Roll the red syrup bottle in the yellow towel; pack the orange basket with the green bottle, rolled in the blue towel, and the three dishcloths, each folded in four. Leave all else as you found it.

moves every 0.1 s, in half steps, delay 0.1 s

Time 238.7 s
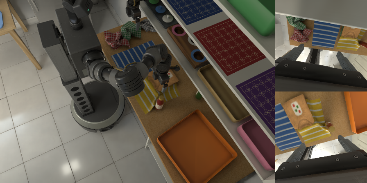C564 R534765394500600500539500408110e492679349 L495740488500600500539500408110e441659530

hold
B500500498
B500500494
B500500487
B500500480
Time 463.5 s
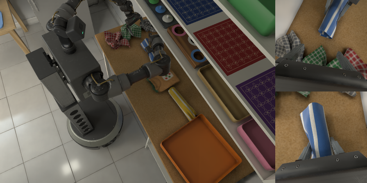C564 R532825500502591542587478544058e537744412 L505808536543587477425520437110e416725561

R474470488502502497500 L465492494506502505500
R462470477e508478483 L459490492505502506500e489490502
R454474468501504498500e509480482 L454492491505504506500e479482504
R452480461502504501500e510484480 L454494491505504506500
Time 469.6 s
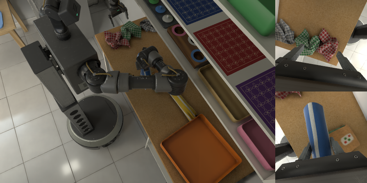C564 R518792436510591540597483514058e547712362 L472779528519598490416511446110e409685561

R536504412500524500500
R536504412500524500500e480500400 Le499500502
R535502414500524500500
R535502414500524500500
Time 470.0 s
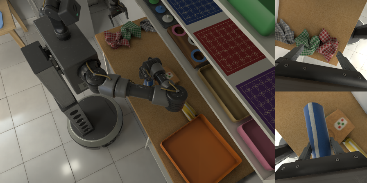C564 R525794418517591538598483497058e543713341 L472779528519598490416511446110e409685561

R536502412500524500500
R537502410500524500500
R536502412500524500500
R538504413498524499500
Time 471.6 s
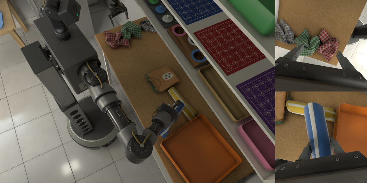C564 R558797351536591521578483440058e502716288 L472779528519598490416511446110e409685561

R550496420498522499500e483502492
R553496423498522499500e489502494
R554496425498520499500
R557498431501518498500
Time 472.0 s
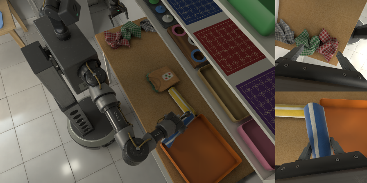C564 R570797333538591514568483428058e498717286 L472779528519598491416511446110e409685561

R562500434501514498500
R569504439500512500500
R569508445498512499500
R569508452498512499500
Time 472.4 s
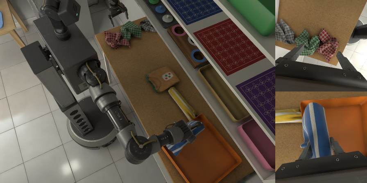C564 R582798322539591512562484423058e501716288 L471779528519598491416511446110e409685561

R561508459498510499500
R548504469500506497500
R534502478500504497500
R517498488
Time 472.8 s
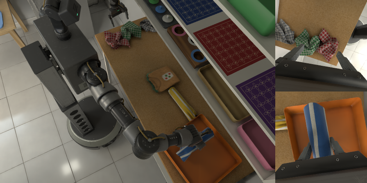C564 R594801314540591509557483419058e509716293 L472779528519598491416511446110e409685561

R505496496500502500500
hold
hold
hold
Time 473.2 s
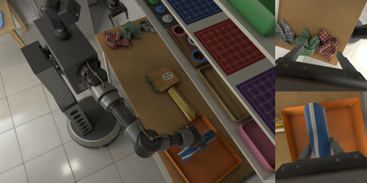C564 R596801313540591508556483419058e511716295 L472779528519598491416511446110e409685561

hold
hold
R496494502
hold
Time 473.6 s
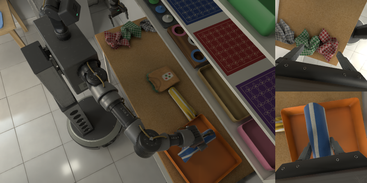C564 R595801313540591508556483419058e511716294 L472779528519598491416511446110e409685561

hold
hold
hold
hold
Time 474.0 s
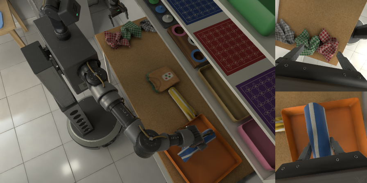C564 R595801313540591508556483419058e511716294 L472779528519598491416511446110e409685561

hold
hold
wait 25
R501500498
R505508496
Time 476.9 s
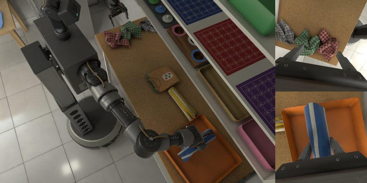C564 R595801313540591508556483419058e511716295 L472779528519598491416511446110e409685561

R508518496
R510524497
R506530499
R503534502
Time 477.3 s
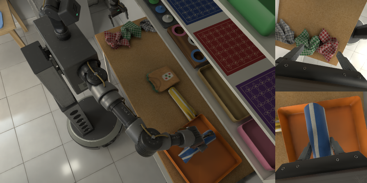C564 R597805313540591508556483419058e513717296 L472779528519598491416511446110e409685561

R497534508
R492534514
R487530520
R485528524
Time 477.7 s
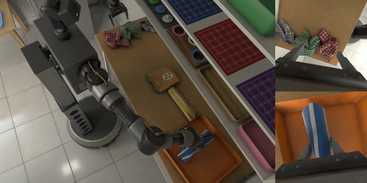C564 R597813314540591508556483419058e516718299 L472779528519598491416511446110e409685561

R481524528500498500500
R478520529
R476516532
R477514530
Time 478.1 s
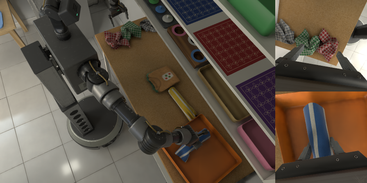C564 R594819319540591508556483419058e517720299 L472779528519598491416511446110e409685561

R478510529
R480508527
R484504521
R488502516
